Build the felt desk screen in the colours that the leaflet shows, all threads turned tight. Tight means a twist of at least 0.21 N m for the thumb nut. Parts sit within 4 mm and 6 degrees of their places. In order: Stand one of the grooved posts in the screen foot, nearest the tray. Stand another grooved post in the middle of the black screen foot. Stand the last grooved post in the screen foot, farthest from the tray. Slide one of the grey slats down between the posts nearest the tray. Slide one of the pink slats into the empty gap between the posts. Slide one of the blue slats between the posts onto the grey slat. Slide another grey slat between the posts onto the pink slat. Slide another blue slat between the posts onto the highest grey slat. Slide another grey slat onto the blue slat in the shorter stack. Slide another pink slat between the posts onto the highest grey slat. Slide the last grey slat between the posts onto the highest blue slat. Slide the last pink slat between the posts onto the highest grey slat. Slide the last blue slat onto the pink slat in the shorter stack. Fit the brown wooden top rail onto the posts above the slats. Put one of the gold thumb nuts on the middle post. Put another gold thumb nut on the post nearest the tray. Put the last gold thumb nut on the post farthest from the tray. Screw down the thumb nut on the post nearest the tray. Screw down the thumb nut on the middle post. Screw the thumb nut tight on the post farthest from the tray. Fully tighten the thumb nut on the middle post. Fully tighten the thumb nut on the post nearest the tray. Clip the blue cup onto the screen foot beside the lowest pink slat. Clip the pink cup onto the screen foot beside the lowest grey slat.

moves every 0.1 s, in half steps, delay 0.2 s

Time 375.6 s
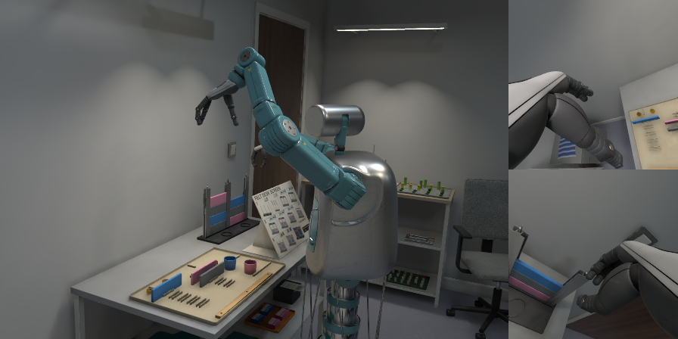C511 R511607839489599503421489560029t515525624i521569625m504569625e598581793 L472533621500600499600500493097t515512623i521394624m504394625e520538576

hold
hold
hold
hold
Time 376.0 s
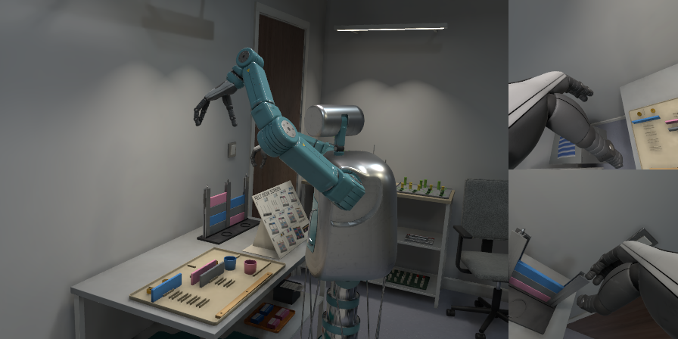C511 R509606838490599504420489560029t515525624i521569625m504569625e597581793 L472533619500600500600500494097t515512623i521394624m504394625e520538575

hold
hold
R497504486t500503500i500497500m500498500
R491508469t500505500i500495500m500496500
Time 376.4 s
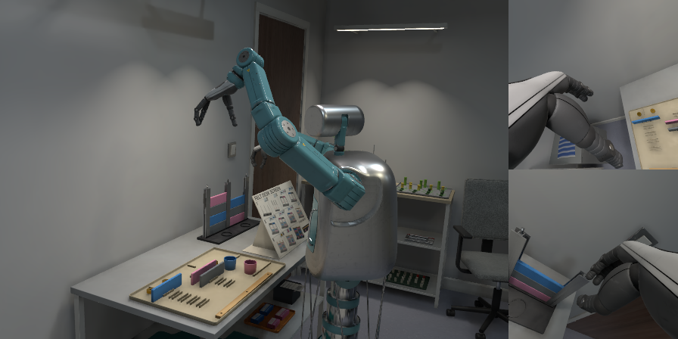C511 R509606837490599504420489560029t515525624i521569625m504569625e597581793 L472533619500600500600500494097t515512623i521394624m504394625e520538575

R485514444502498501500
R481518423t499500500i500499500m500501500
R476524405500498500500t500507499i500495499m500498500
R474526397500498500500t500501500i500499500
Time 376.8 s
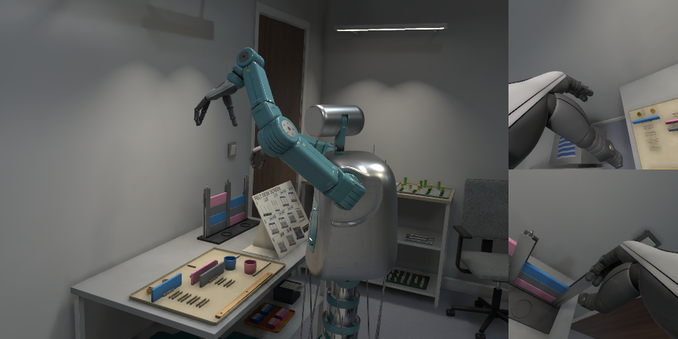C511 R507608829489599505420489559021t515529624i521564625m504566625e600581792 L472533619500600500600500494097t515512623i521394624m504394625e520538575

R471528393500496500500t501505499i500496499m500498500
R471528393502496501500t501512497i500492498m500496499
R471526393t500498500i500502500m500499500
R473526394499498502500i500504501
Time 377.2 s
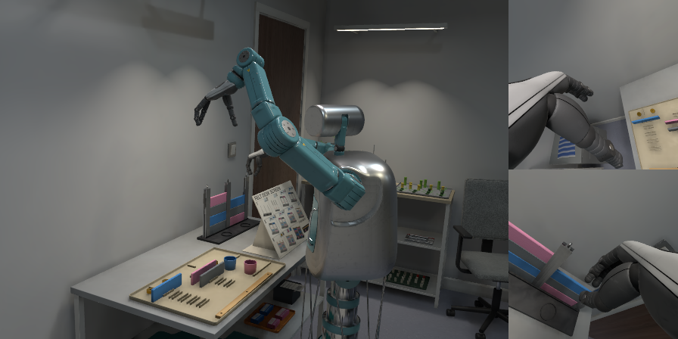C511 R501614807489599505419488557016t515532624i521561625m504565625e598580793 L472533619500600500600500494097t515512623i521394624m504394625e520538575

R473526394499496502500t499492502
R472528392
R471528393500498500500
R473528394502498501500
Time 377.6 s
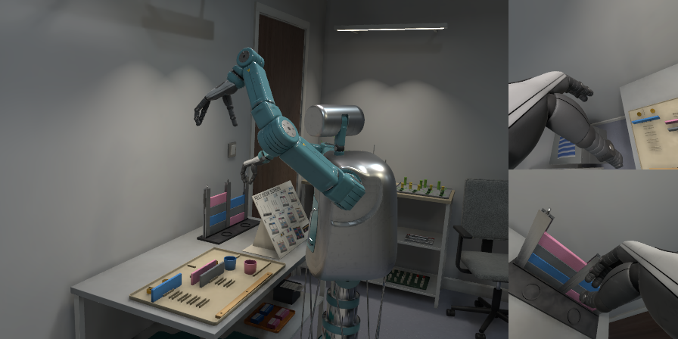C511 R495619784487599506418486556018t515531624i521564625m504563625e588581794 L472533619500600500600500494097t515512623i521394624m504394625e520538575

R473528394
R473528394500498500500e401512486
R471528393500496500500e398508480
R471526393
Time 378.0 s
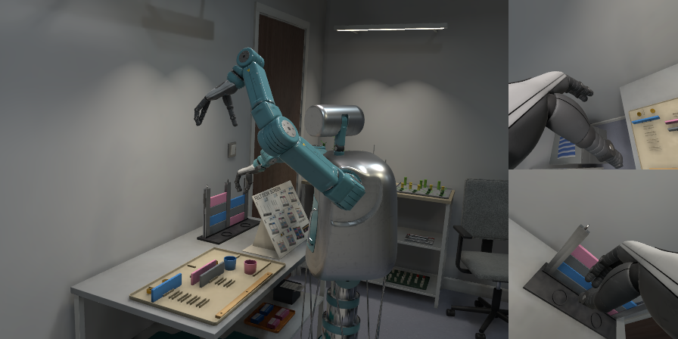C511 R489626762487599506418485555019t515530624i521564625m504563625e569584793 L472533619500600500600500494097t515512623i521394624m504394625e520538575

R473528394502498501500
R473528394
R474528393500498500500
R474528393
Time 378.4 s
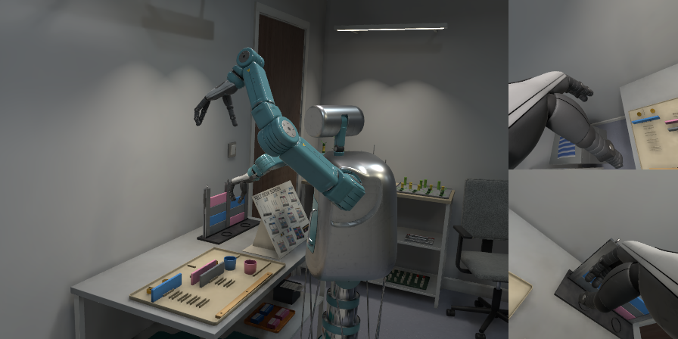C511 R483631739486599507417484553019t515530624i521564625m504563625e546588784 L472533619500600500600500494097t515512623i521394624m504394625e520538575

R473530394502496501500e412522421
R473530394e421522414
R476530394501498503500e430524411
R476532394501498503500e440526407
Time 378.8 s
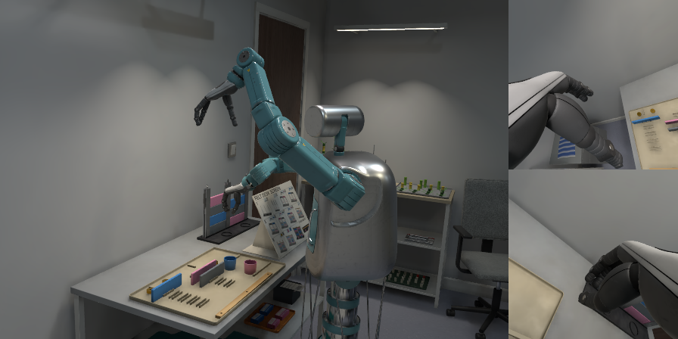C511 R477638714486599508416484551019t515530624i521564625m504563625e527593767 L472533619500600500600500494097t515512623i521394624m504394625e520538575

R477536395501496503500e450526406
R481540397e460528405
R483544398502496501500e468530403
R484548399502494501500e478530402
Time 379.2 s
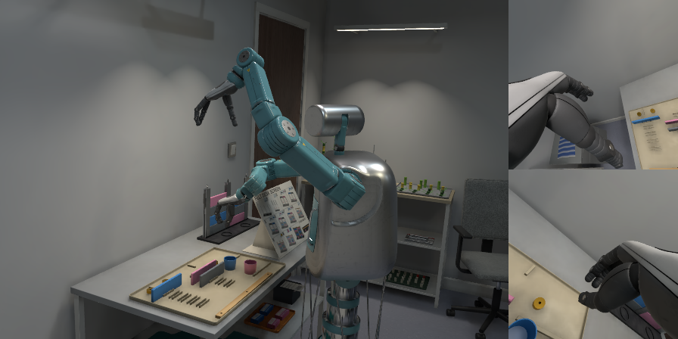C511 R473645694484598508415482550019t515530624i521564625m504563625e515599746 L472533619500600500600500494097t515512623i521394624m504394625e520538575

R486552400501494503500e487530403
R487554403501496503500e493528404
R487550410501496503500
R490546421501496503500
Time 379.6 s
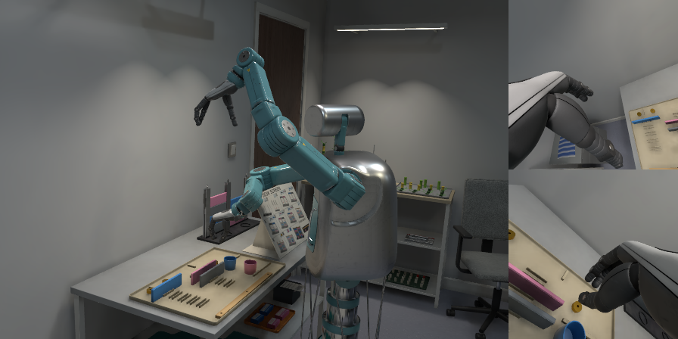C511 R469655672483598509414481547019t515530624i521564625m504563625e512605725 L472533619500600500600500494097t515512623i521394624m504394625e520538575

R494540449501496503500
R497534477e515532476
R499520495e512526496
hold
